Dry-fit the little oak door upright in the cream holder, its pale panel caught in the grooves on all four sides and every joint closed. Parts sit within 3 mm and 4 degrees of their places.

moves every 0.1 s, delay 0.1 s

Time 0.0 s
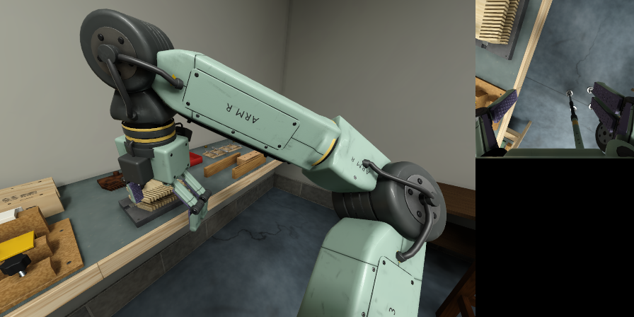C522 R469551316492598516595513471120e552535302

hold
R500498500
R500493500e500493500
R500487500e500486500
R500481500e500480500
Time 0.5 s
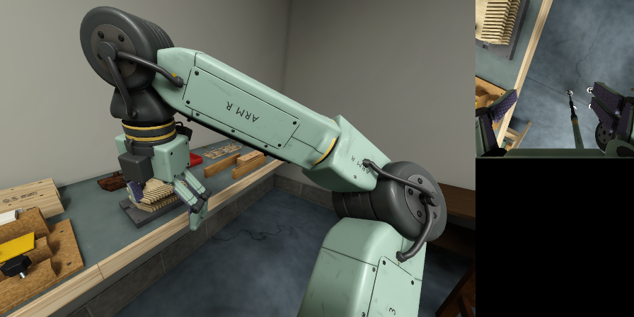C522 R469551316492598516595513471120e552536302

R500476500e499477500
R500472500e498475499
R500475499e499476499
R500478500e500478500
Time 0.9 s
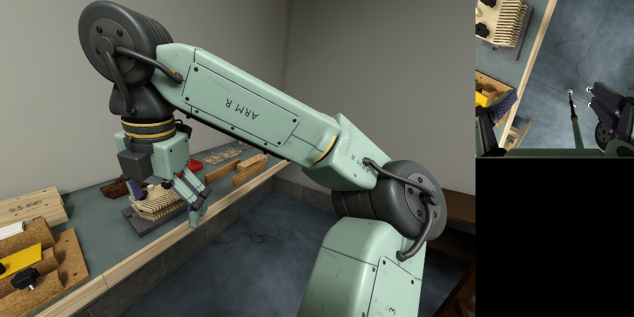C522 R469550316492598516595513471120e552535302

R500479500e500479500
R500479500e499479500
R500478500e500478500
R500478500e500478500
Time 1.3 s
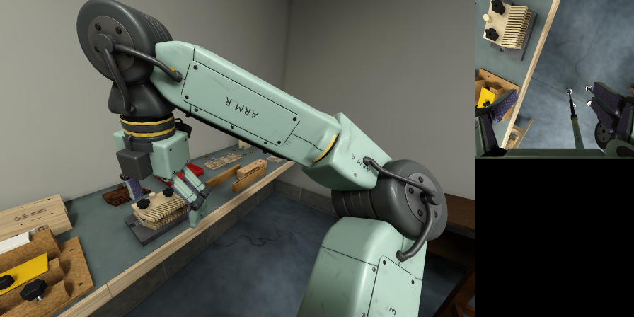C522 R469549316492598516595513471120e552536302

R500480500e500479500
R500480500e500479500
R500479500e500478500
R500478500e500478500
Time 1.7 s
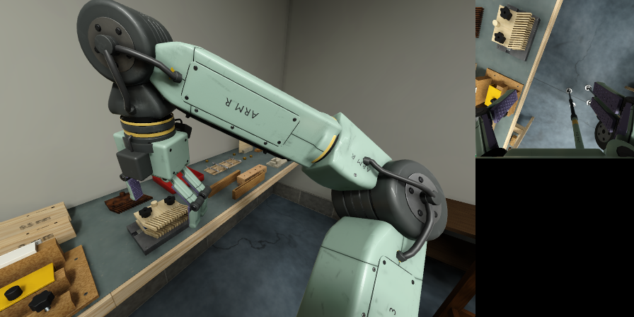C522 R469549316492598516595513471120e552534302

R500480500e500479501
R500484500e502481501
R500491500e502488501
hold
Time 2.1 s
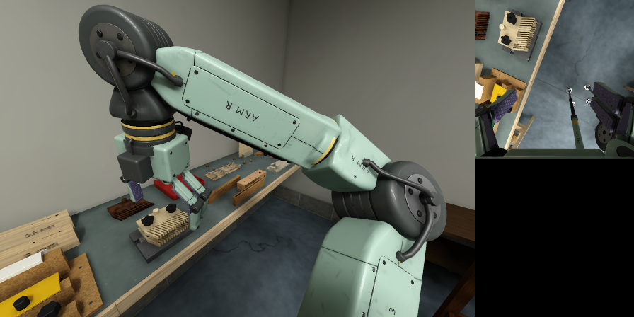C522 R469551316492598516595513471120e552536302

hold
hold
hold
hold
hold
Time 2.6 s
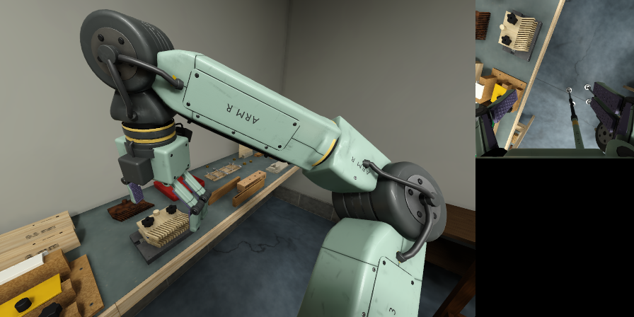C522 R469551316492598516595513471120e552535302

R499500500500499500500
R496502499499497501500e500499499
R493504498498494502500e501499498
R491505497498492503500e502500498
R489507496498490504500e503500498
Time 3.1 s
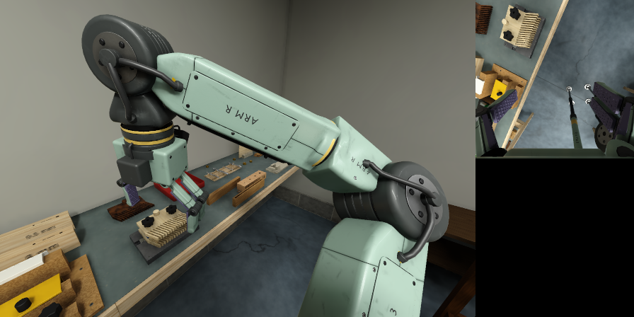C522 R467552315489598514596514476120e553535302

R487508496497488505500e504500497
R484509495497485506500e504500496
R481510493497483507500e504500496
R479510493497482509500e505500495
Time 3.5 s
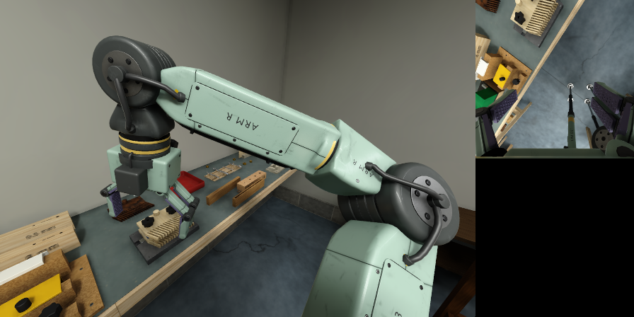C522 R461556313480598507598520494120e554535301

R477509492497481511500e506500494
R475509492497480513500e507501494
R473508492499480515500e507501493
R472507494500480518500e508501492
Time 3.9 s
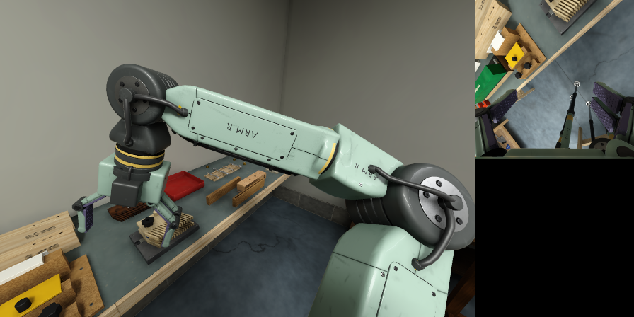C522 R452560310467594498593533516120e555535299

R472505495501480520500e509501492
R472502498503482521500e509501492
R472500501505484522500e509501491
R473497506508486524500e509502490
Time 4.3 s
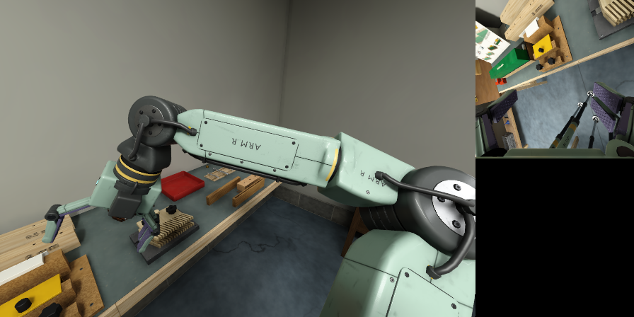C522 R439562308443581486570556544120e558535296

R475495511510489526500e510502489
R477491516512492526500e510501489
R478485519515496527500e510502490
R479474521516501530500e511505491
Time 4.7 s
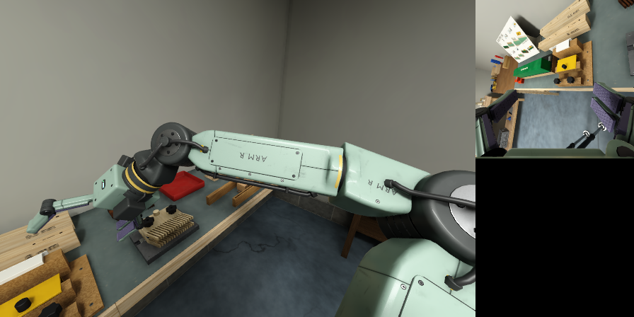C522 R429559313420559486539568562120e561535292

R482461521515505532500e513509493
R488448522513510533500e513512495
R496442523510514532500e513515498
R505442527508518530500e513517500
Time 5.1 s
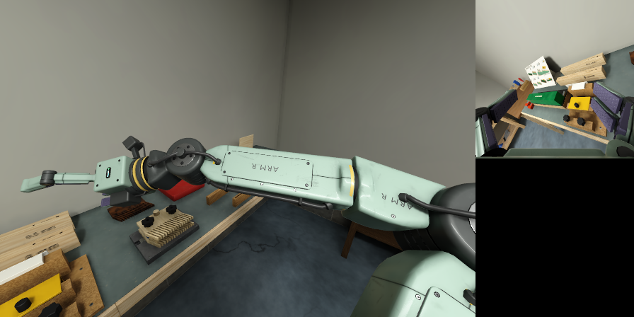C522 R422542322402520503516566574120e566537289

R514448533506522526500
R524460538504526520500e512521502
R530473540502528514500e511519502
R535489543500529507500e509517502
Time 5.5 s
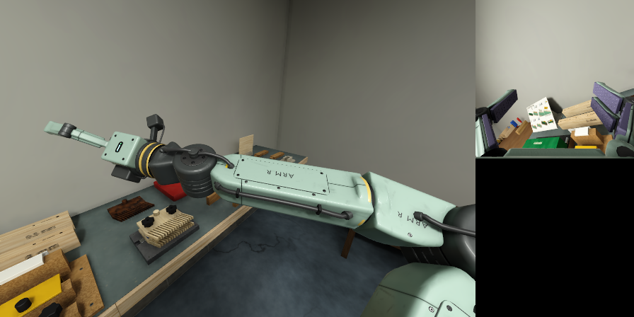C522 R427524334405489529516564575120e570544289

R536499544498530502500e505513504
R536509543497529496500e501509505
R538515545495530491500e498503506
R544518550494530487500e496500506
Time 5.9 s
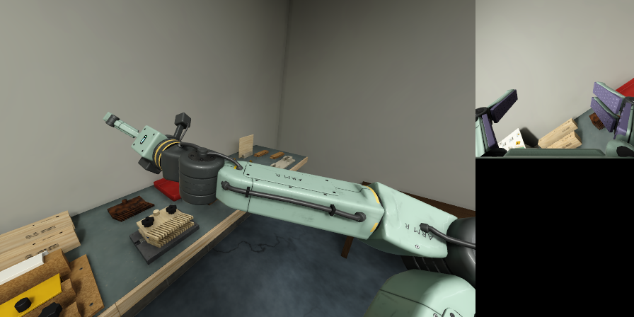C522 R443524354428489569547565559120e573549290

R555519558493531485500e496498505
R572519567491533483500e496498504
R589519571489536483500e497498504
R599521566487536483500e497499504
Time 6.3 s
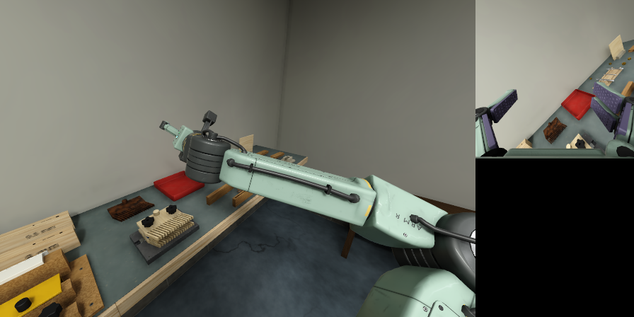C522 R468532379464510593579556524120e572549292

R603524555486534483500e498499502
R597525539485530484500e498498501
R592525526483527485500e498498501
R581523514483524488500e498498502
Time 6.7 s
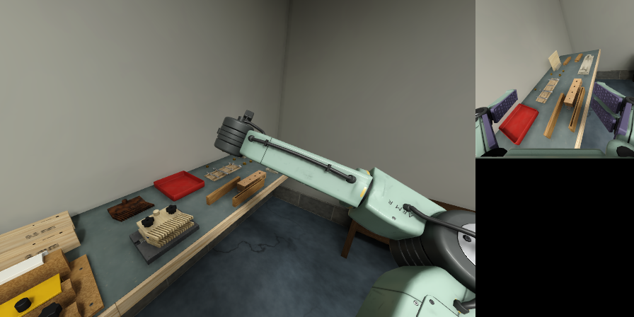C522 R509542399513532594591534476120e572550292

R571521506484521490500e498499502
R561518501485518491500e498499502
R551515498487514493500e498499502
R543512495488512494500e499500502
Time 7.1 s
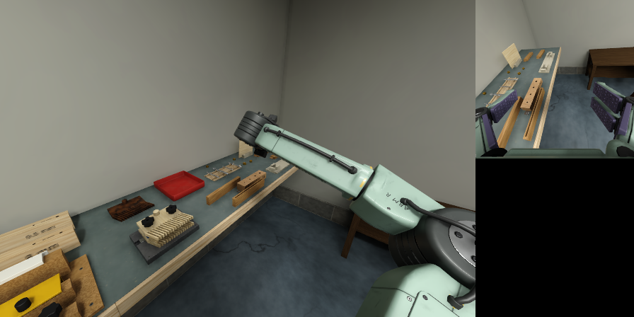C522 R537550401542548577584512447120e571550293

R533510494490510496500
R522507496493507497500
R513504498496504498500
hold
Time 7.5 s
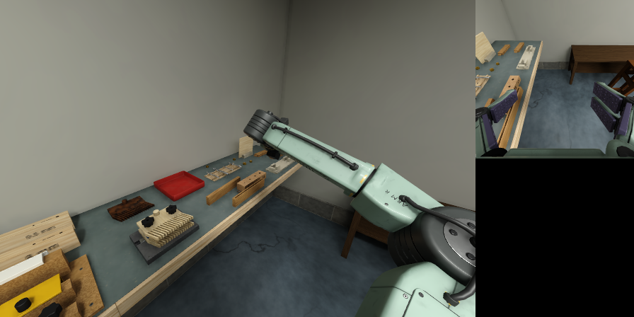C522 R549554400553554565577501437120e571549293

hold
hold
R492509506501500500460
R485519512501500500460
R481526516500500500460
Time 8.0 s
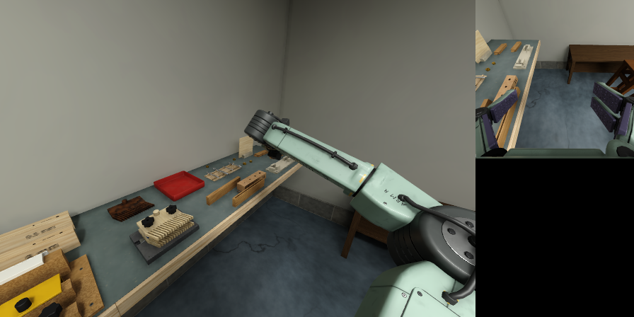C522 R549556400554554564577500436120e571550294

R481525516500500500460
R481525516500500500460
R480525516500500500460
R480525516500500500460
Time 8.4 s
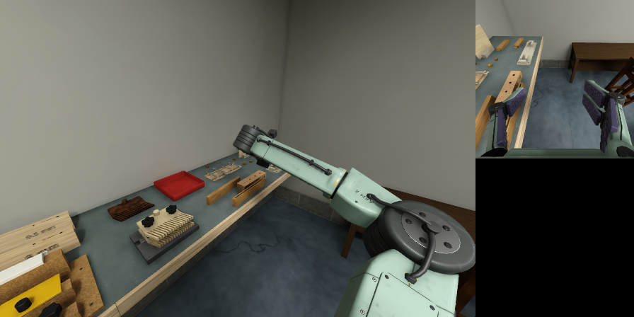C522 R542565406554554564577500436098e567554302

R480525515500500500460
R481525515500500500465
R480525516
R480525517
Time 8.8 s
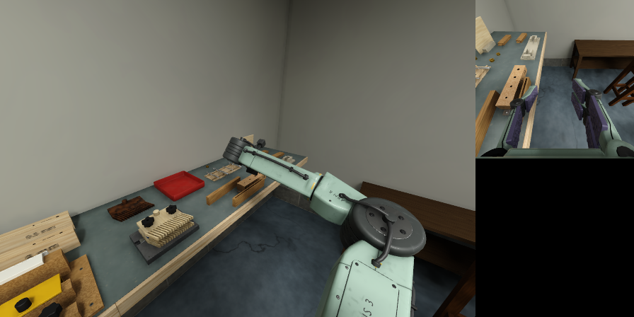C522 R533577413554554564576500435057e562558310

R480524517e485509516
R479525516e484509516
R479525516
R480525517
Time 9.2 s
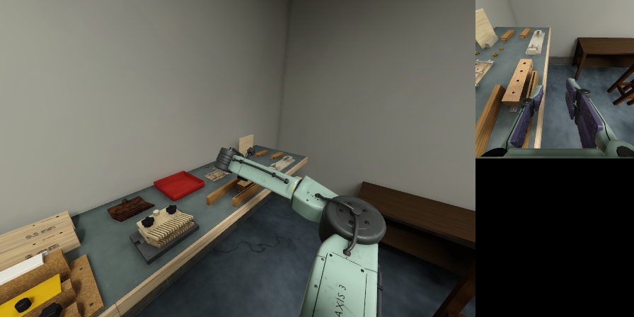C522 R525587420554554564576500435040e555562317

R479526518
R477528519
R477529519501499500500
R483523515
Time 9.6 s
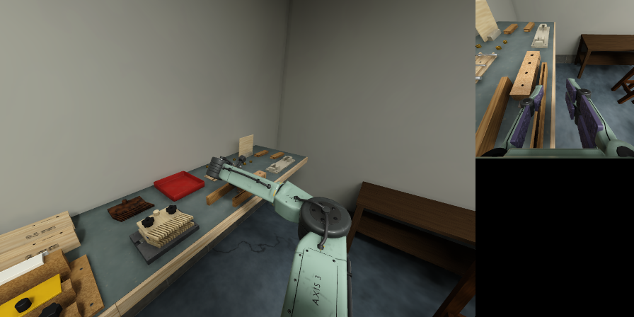C522 R516598428554554564576500435040e546569325

R489515509
R494507504
hold
hold
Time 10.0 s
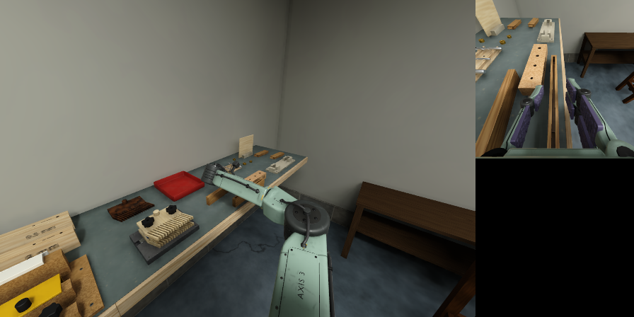C522 R510605432554554565577500436040e541573328

R503509502
R504518505
R506524507499500500500
R505522506e500509501
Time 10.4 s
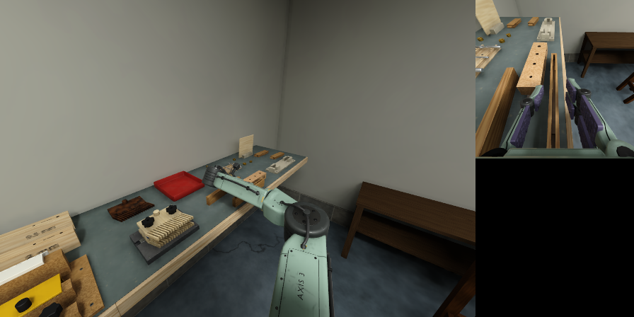C522 R511609433554554565577500436040e541575329

R504517505e500504500
R502513503e499504501
R501506502
hold
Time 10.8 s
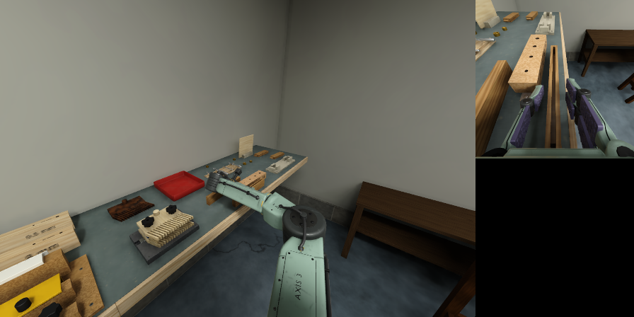C522 R513616435554554564577500436040e541578329

hold
R500500500500500500460
hold
hold
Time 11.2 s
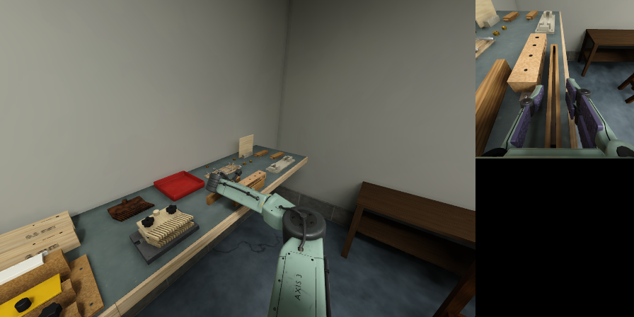C522 R513617436554554564577500436039e541578329

hold
hold
hold
hold
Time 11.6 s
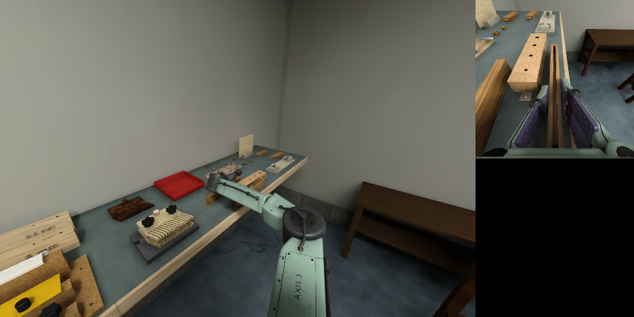C522 R513617436554554564577500436019e541578329

hold
hold
hold
R500487499500501500500
R501474496500502500500
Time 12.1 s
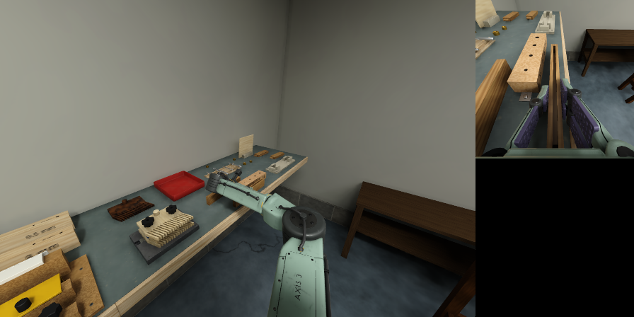C522 R513617435554555564577500436019e541578329

R502464486
R502463477500501500500
R503465477
R502471481
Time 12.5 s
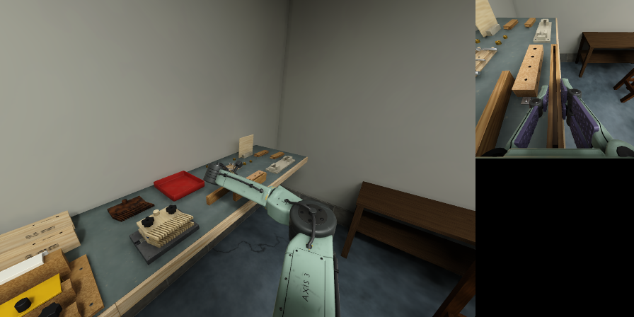C522 R514602429555555563576500435019e543572327

R501480487
R500487492
R501494496
R501498499
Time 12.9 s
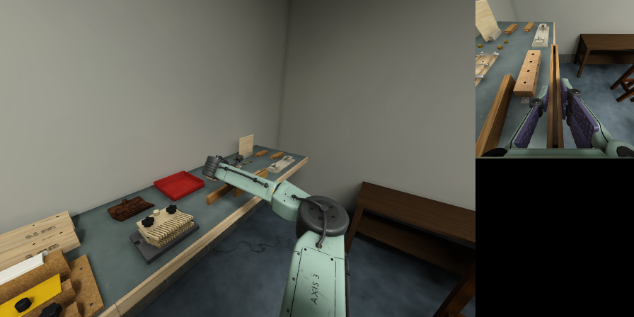C522 R514595424555555563575500434019e546567324

R500499500
hold
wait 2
B502499500
B506497500
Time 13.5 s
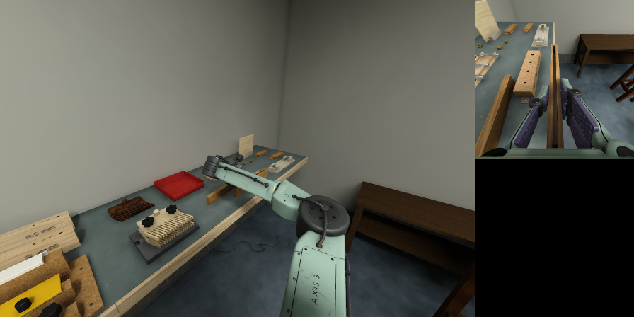C522 R514595424555555563575500434019e546567324

B513494501
B520490501
B528486501
B534482501
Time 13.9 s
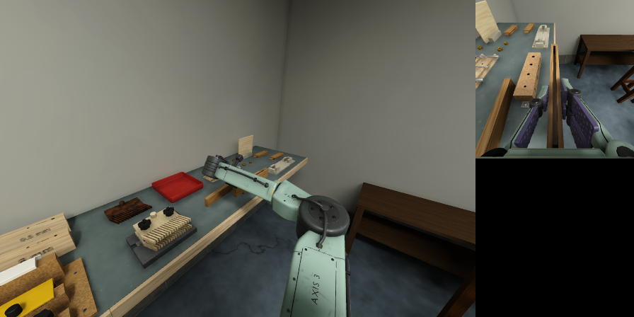C521 R514594424555555563575500434019e547567324

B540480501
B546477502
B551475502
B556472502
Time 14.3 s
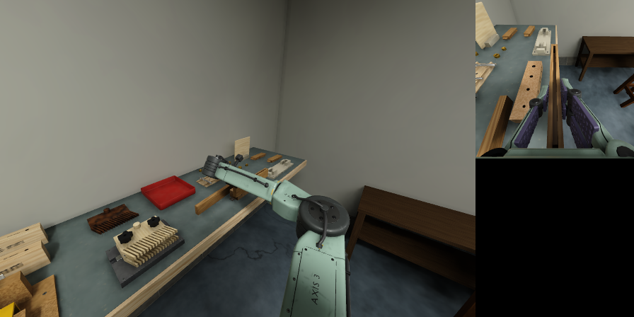C522 R514595424555555563575500434019e548567327

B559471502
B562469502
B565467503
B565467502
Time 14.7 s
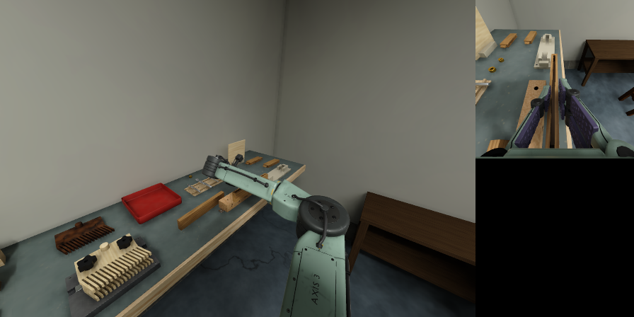C521 R514594424555554563575500434000e547567324

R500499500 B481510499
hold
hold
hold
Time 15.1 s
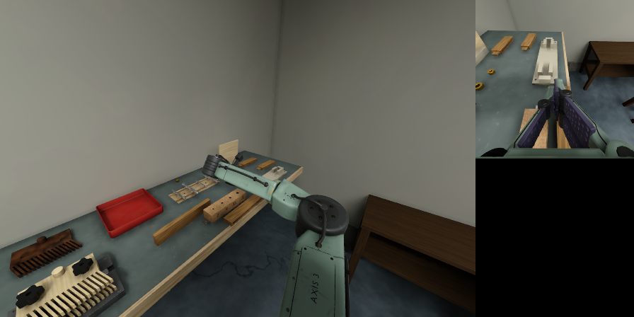C522 R515597423555556562575499434000e545566322

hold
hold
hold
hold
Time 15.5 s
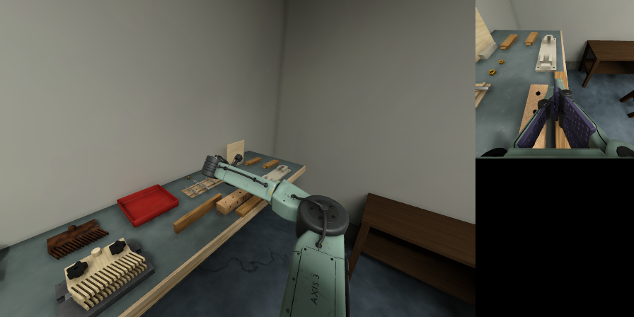C522 R514595424555555563575500434000e546567323

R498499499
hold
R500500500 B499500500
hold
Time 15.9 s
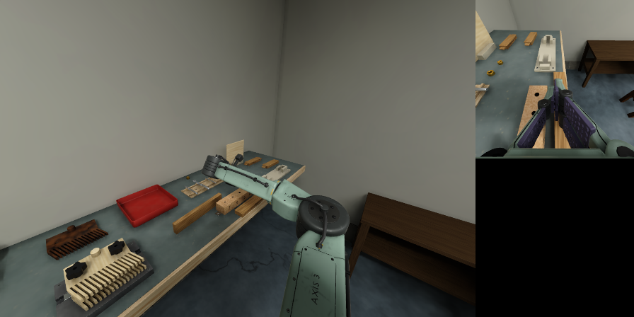C522 R514595424555555563575500434000e546567324

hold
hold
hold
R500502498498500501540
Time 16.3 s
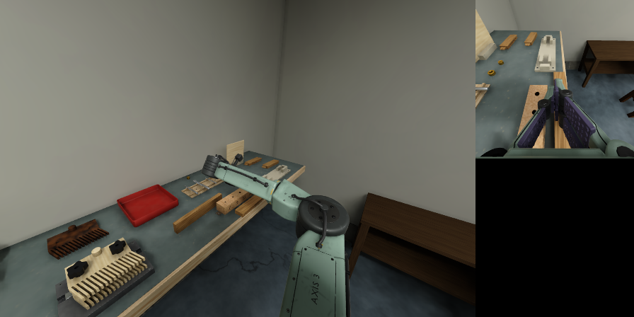C522 R514594424555555563575500434000e546567324

R500504496497500503540
R500507495496500504540
R500507494495499504540
R500507493495499504540
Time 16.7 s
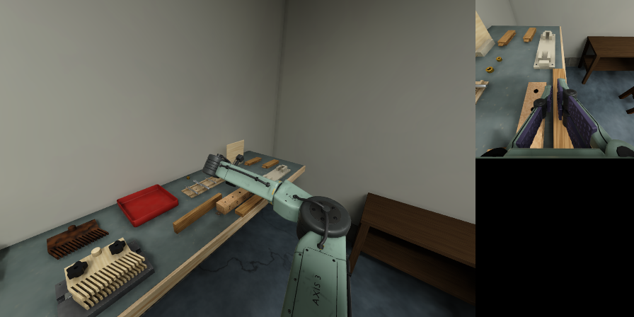C522 R514596423553559561575500434013e547568324

R501508493496500504533
R501509493496500504500
R500509492495499504500
R499510491495499504500
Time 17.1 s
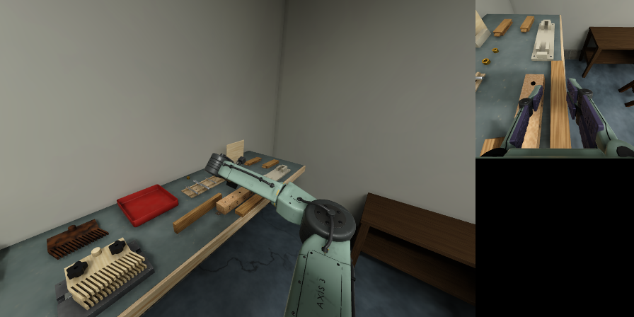C522 R514599420549565558576500435048e549569323

R499513491495500504500
R500515491496500504500
R500516491495499504500
R499515493495499504500
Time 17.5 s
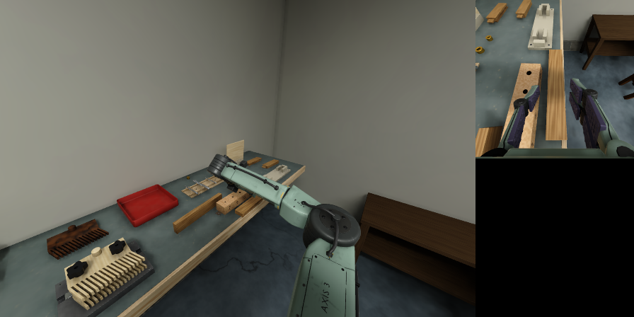C522 R514604416545572553577500436054e552572322

R498515495495499504500
R500510497
hold
R500500500
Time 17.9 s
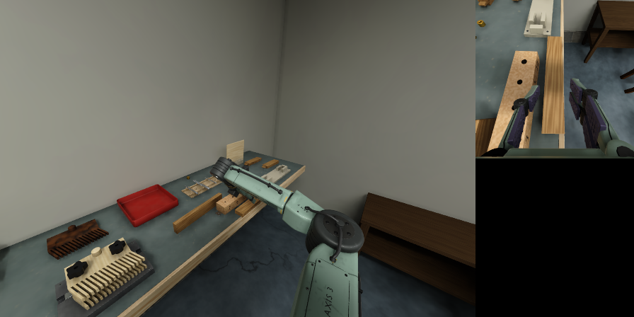C522 R514610414541577550577500437054e553575321

hold
R500501501
R502508502
R503516504
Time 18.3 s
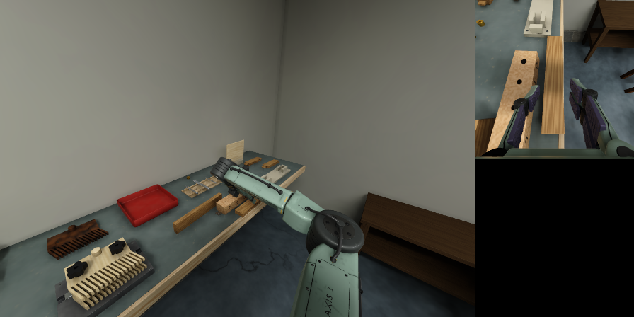C522 R514610414541577550577500437054e553575321

R505522506e500506501
R505520506500501500500e500506501
R504515505
R502511503
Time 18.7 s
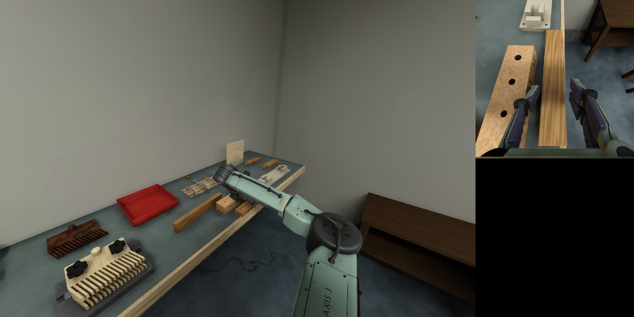C522 R516617416541577549577500436054e554578322

R501507502
hold
hold
R500499500500500500460
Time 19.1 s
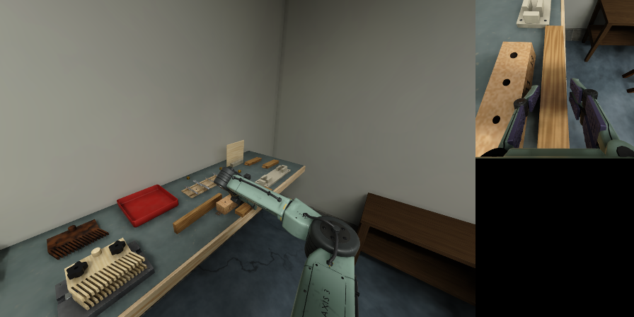C522 R516621417541577549577500436054e553580322

R500500500500500500460
R500500500500500500460
R500500500500500500460
R500500500500500500490
